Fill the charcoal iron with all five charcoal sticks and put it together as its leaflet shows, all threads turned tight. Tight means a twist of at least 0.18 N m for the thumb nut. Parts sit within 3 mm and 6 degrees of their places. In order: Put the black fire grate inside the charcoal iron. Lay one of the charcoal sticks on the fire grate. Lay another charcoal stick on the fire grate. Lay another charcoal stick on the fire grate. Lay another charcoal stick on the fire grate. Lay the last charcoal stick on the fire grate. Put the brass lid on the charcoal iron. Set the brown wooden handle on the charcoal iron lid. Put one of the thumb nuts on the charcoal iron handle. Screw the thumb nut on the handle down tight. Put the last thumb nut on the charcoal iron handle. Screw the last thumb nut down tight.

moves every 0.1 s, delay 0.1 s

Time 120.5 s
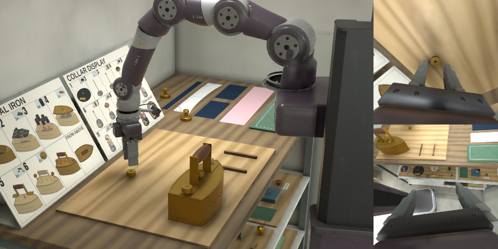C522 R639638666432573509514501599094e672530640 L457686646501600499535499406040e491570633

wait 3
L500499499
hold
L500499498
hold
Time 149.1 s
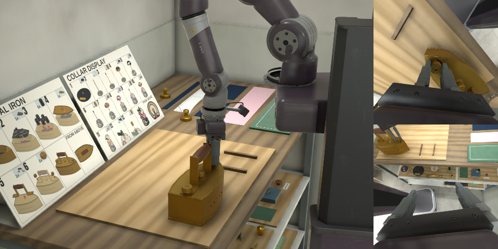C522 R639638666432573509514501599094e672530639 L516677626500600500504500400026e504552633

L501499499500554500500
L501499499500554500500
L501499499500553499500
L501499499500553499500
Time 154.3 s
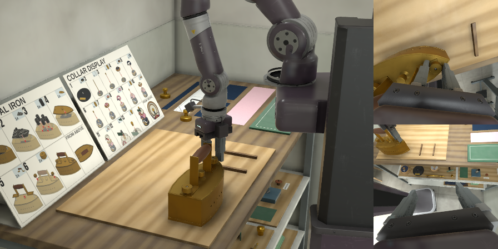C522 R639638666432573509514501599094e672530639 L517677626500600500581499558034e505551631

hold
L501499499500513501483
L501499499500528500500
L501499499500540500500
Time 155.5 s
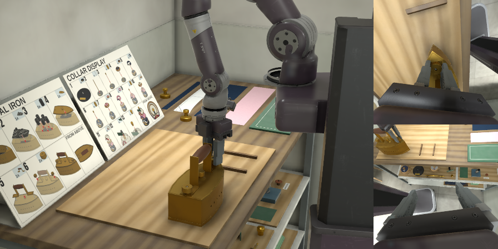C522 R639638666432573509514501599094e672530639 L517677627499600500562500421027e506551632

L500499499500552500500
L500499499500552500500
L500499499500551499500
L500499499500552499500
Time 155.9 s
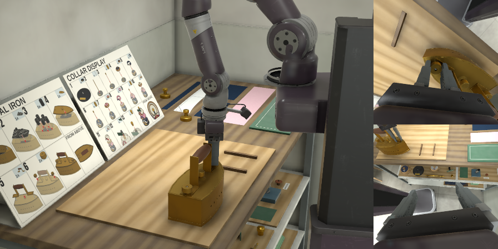C522 R639638666432573509514501599094e672530639 L517677626499600500488500401027e506551632

L500499500501552500500
L500499500501552500500
L500499500501550500500
L501499500501543500500
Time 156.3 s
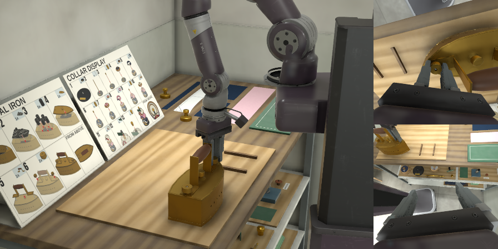C522 R639638666432573509514501599094e672530639 L517677626499600500421500438027e506551632

L501499500501535500500
L501499500500530500500
L501499500500527500500
L501499500500525500500
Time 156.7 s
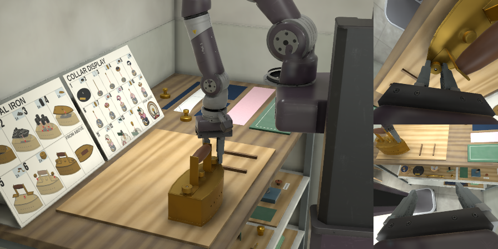C522 R639638666432573509514501599094e672530639 L516677626499600500400499490027e506551632

L501499500501524500500
L501499500501518500500
L501499500500512500500
L501499500500510500500
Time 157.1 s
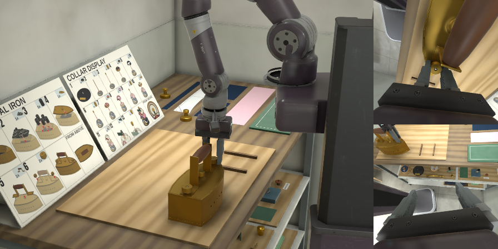C522 R639638666432573509514501599094e672530639 L516677626499600501403499523027e506551631

L501499499500497500500
hold
hold
hold
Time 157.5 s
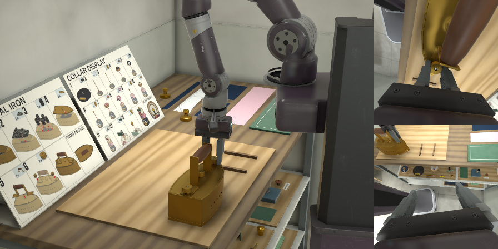C522 R639638666432573509514501599094e672530639 L516677627499600501403499525027e506551631

hold
L501499499500504500500
L501499499500509500500
hold
L501499499500503500500
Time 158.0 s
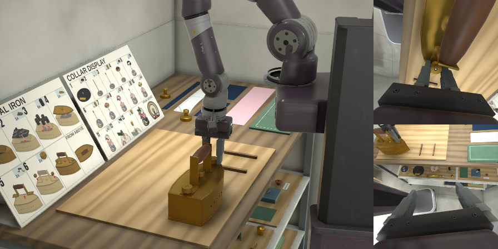C522 R639638666432573509514501599094e672530639 L516677626499600500405499530027e506551631

hold
hold
L501499499500505500500
L501499499500510500500
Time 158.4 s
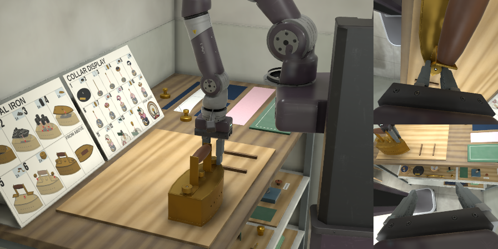C522 R639638666432573509514501599094e672530639 L516677626499600500405499532027e506551631

hold
hold
L501499500501501500500
hold
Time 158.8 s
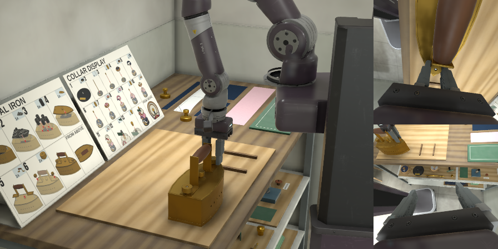C522 R639638666432573509514501599094e672530639 L516677626499600500409499541027e506551631

hold
hold
hold
L501499499500505500500
L501499499500509500500
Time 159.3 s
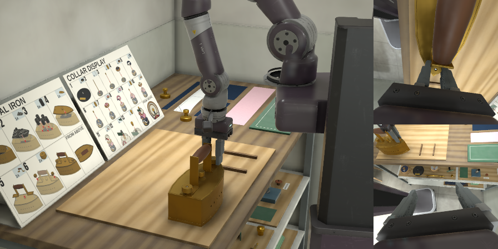C522 R639638666432573509514501599094e672530639 L516677626500600501409499541026e506551631

L501499500500507500500
hold
hold
hold
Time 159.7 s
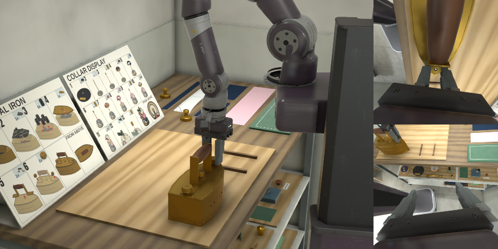C522 R639638666432573509514501599094e672530639 L516677626500600501413499549026e506551631

hold
L501499499500505500500
L501499499500509500500
L501499500500507500500
hold
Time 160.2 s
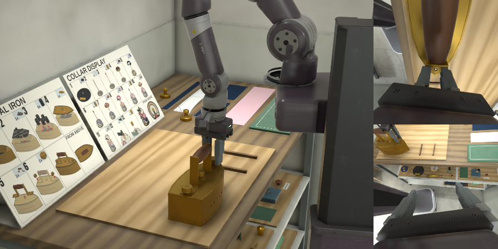C522 R639638666432573509514501599094e672530639 L516677626500600501416499554026e506551631

hold
hold
L501499499500506500500
L501499499500510500500
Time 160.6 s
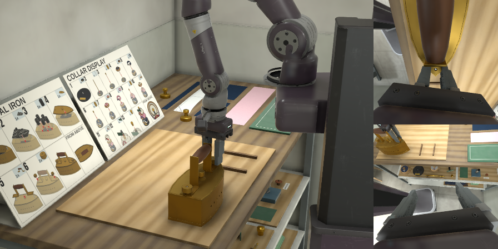C522 R639638666432573509514501599094e672530639 L516677626500600501417499556026e506551631

L501499499500508500500
hold
hold
L501499500500501500514
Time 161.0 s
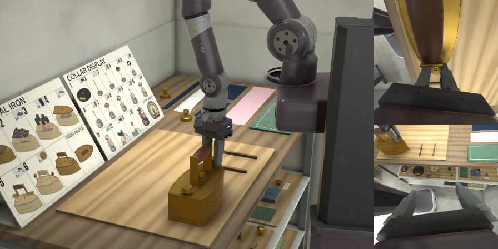C522 R639638666432573509514501599094e672530639 L516677626500600501422499563026e506551631

hold
hold
hold
L500498499
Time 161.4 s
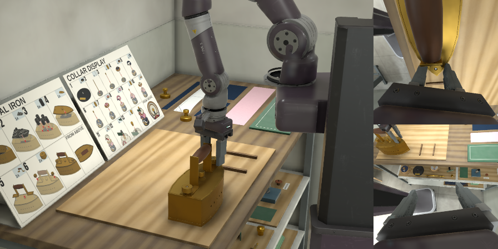C522 R639638666432573509514501599094e672530639 L517677627500600500423500564040e506551631

L500492498
L501484498500499500500
L501470499
L501458499500499500500
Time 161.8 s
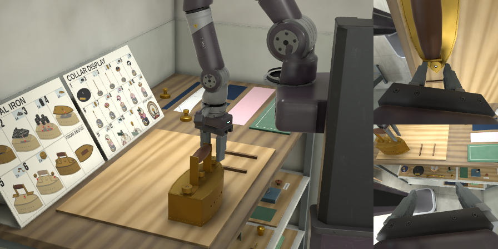C522 R639638666433573509514501599094e672530639 L517672626500600500422500563040e507548630

L501452499
L501450499
L500454499
L500461499
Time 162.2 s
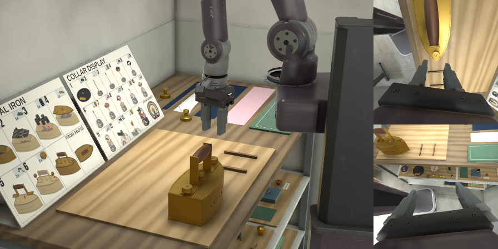C522 R639638666432573509514501599094e672530639 L517651626499600501422499563040e520527624

L500473498499500499500
L500484499500500499500
L500492500
hold
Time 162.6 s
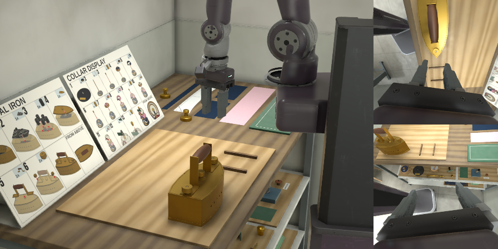C522 R639638666432573509514501599094e672530639 L517641626500600500422499563040e531516619

hold
hold
hold
hold
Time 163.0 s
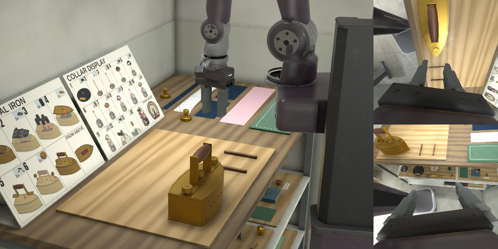C522 R639638666432573509514501599094e672530639 L517641626500600500422500563040e531516619

hold
hold
hold
hold
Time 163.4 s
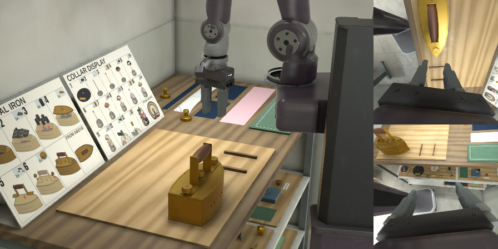C522 R639638666432573509514501599094e672530639 L517641626500600500422500563040e531516619

done
